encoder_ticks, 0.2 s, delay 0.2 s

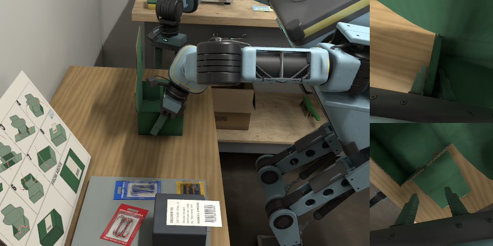R joints 137 35 -108 101 99 -78 -3, 522 -167 830, 0 -1 -100, 92 -40 0, 53. L joints 131 18 -120 105 -119 73 -85, 550 97 743, 45 18 -87, 2 -98 -19, 21. Torso joints 308. Base. Camera 496 1166 1450, -3 -84 -54, -100 0 5
3603,2449,817,3202,3170,1156,2017,53,3540,2248,685,3239,697,2877,1084,21,308,0,0,2048

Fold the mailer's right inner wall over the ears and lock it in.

3608,2494,787,3212,3159,1168,2171,47,3527,2237,669,3229,668,2878,1098,17,308,0,0,2048
